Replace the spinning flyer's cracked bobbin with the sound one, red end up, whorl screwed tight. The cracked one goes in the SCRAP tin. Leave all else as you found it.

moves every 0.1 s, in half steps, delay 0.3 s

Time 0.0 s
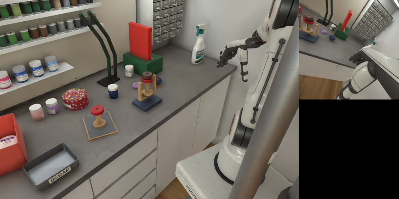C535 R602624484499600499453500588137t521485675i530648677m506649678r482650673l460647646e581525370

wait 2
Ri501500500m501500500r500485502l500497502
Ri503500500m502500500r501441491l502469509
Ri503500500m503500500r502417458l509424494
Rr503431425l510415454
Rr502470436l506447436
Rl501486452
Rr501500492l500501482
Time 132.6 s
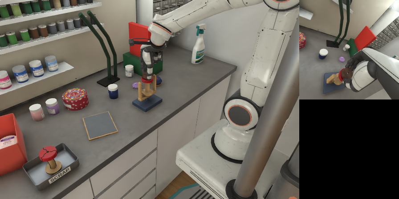C535 R500626480498600499484501599040t521536676i534597678m509597678r486561579l469560572e582517388

R499498498498600496500
R499498498499600498500
R501498497497600499500
R502498499497598499500
R502498499497600499500
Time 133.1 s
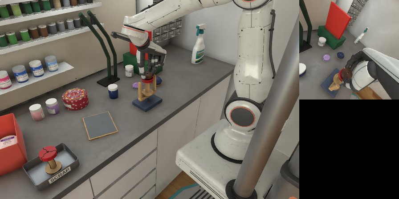C535 R500626480498600501561500580040t521536676i534597678m509596678r486561579l469560572e565519399

R502498499497588499500
R502498499497568499500
R504498498498556501500
R504498498498552501500
R502498499498552501500
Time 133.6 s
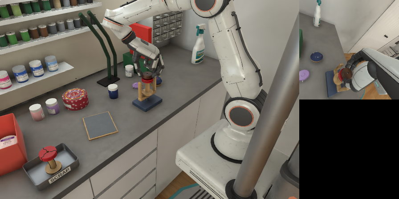C535 R500626480500600502600500494040t521535677i534597678m509596677r486561579l469560572e544531417

R503500501498552501500i498492498m500495499
R504498500498540501500
R504498500t508514497m500496499
R504498498501504502500i498493498
Rt509513498m500497499
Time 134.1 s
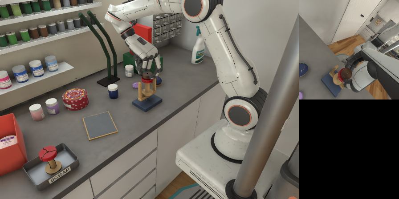C535 R500626480501600501585500447039t516535676i534596678m509594677r486561579l469560572e542535425

hold
R503498501498508501500t507514497
R503498501500520500500t507515497m500496499
R503500501500528500500i498492498
R504500498500530500500t506517497i498491498
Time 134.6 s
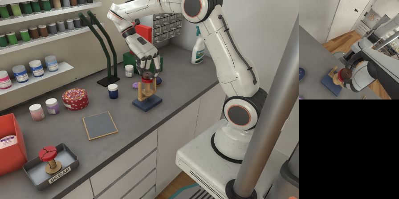C535 R500626480501600501583500444039t519535677i534596678m509594677r486561579l469560572e542536425

R504498500501524502500t507517496m500495498
hold
R505498502500504500500
hold
hold
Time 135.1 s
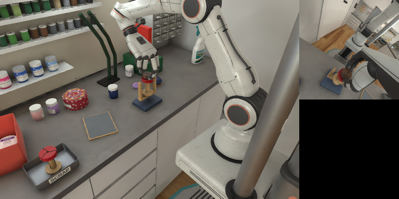C535 R499626480501600501569500427039t518535676i533596678m509594677r486561579l469560572e542537428

R505498502501514502500
R505498502501526502500t510517497
R505498502500530500500
R505498502500530500500
R508498502500520500500
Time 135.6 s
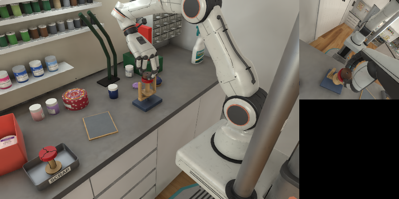C535 R499626480501600501565500424038t518535676i533596678m509594677r486561579l469560572e543537428

Rt511515497m499497500
Rt512515497i498492498m499498500
Rt512514497
Rt509510498i499495498m500499499
R507500501t503504500i500498500m500499500
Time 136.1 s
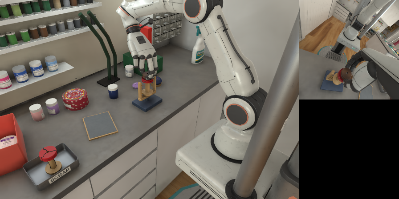C535 R499626480501600501550500413038t517535676i533596678m508593677r486561579l469560572e544537430

Rt499500500i500501500m500501500
Rt500499500i500501500
Rt501499500i500502500m500502500
Rt501498500i500503500m500503500
R504496500t502496500i500506500m500508500r500499502l500499502
R502480499t504490500i500511500m501514500
R503464496501496502500t504488500i500512500m501514500r500497508l501497507
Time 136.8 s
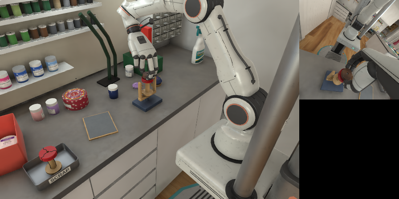C535 R500626480501600501549500413043t516532677i533598678m508595677r486561579l469560572e544537430

R513452486501484502500t503493500r500498506l501498504
R526448472500470500500l501498507
R540458453499462498500r500500503l501499506
R553472439499462498500
R554482441501462497500r500500503
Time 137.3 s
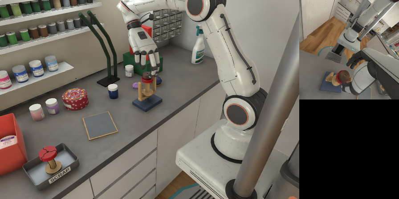C535 R501619479500600501553501415070t521520677i533611678m509611677r486558586l469557578e546535428

R546486450501462497500r500500503l501500501
R535490460498462496500r500500503
R527492470498466496500r500500503
R515496482498478496500r500499502
hold
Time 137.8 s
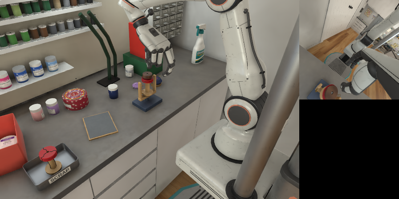C535 R514611464499600502582502443070t521521677i533612678m509612677r486558591l470555584e559522409

hold
hold
R504500498500500500500
hold
hold
